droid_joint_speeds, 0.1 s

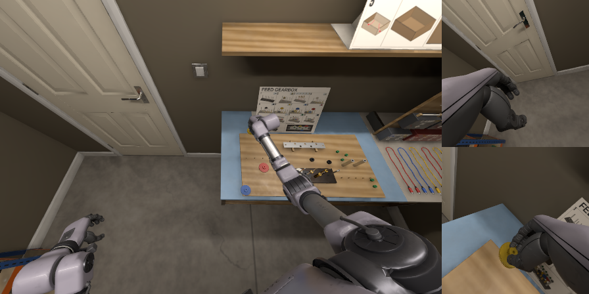R joints 19 20 75 12 -59 12, 581 -456 117, 0 0 -100, 96 -26 0, 12, tips 15 32 124, 22 60 125, 5 59 125, -11 40 59, -27 38 54. L joints -9 36 122 26 -72 19, 441 390 207, 0 0 -100, -100 0 0, 44, tips 15 -18 124, 23 -76 126, 5 -76 125, -13 -76 122, -34 -77 109. Torso joints 797. Base. Head -29 62. Camera 216 -31 871, 41 -23 -88, -49 -87 0

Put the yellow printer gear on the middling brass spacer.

[-0.18, 0.56, 0.41, 0.56, -0.22, 0.02, 0.99, 0.000, 0.000, 0.000, 0.000, 0.000, 0.000, 0.000, 0.000, 0.000, 0.000, 0.000, 0.000, 0.000, 0.000, 0.000, -0.01, 0.02, 0.00, 0.01, 0.01, 0.01, 0.54, 0.000, 0.000, 0.000, 0.000, 0.000, 0.000, 0.000, 0.000, 0.000, 0.000, 0.000, 0.000, 0.000, 0.000, 0.000, 0.000, 0.000, 0.000, 0.00, 0.00, 0.00]
